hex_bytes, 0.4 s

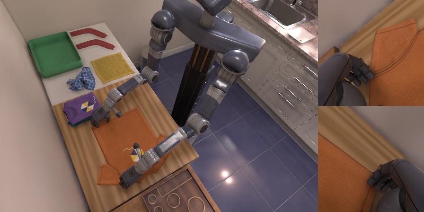R -244 1115 571, 0 100 0, -85 0 -53, 50, tips 15 14 124, 21 79 126, 4 79 125, -12 80 122, -27 82 109. L -51 1115 249, 1 100 0, 85 0 52, 50, tips 15 -14 124, 21 -79 125, 4 -79 125, -12 -80 122, -27 -82 109. Base. Camera 1945, 8 84 54, 100 -10 0

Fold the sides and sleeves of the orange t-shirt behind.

80C8008A38008008007AC8008008008008008008008008008008008008008008008007FB8918008008007B5800800800800800800800800800800800800800800800800800800
